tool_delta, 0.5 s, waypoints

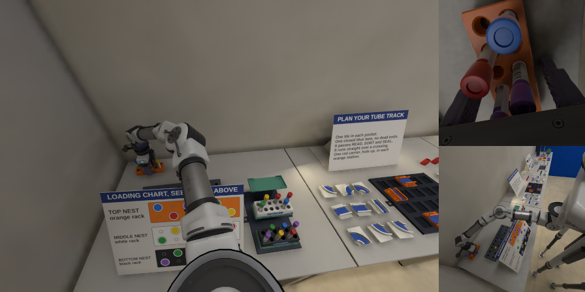R -370 641 531, -2 100 -1, -18 1 98, 66. Base. Camera 1464, 0 67 74, 100 0 0

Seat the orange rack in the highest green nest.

R500500500500500500474 B500500500
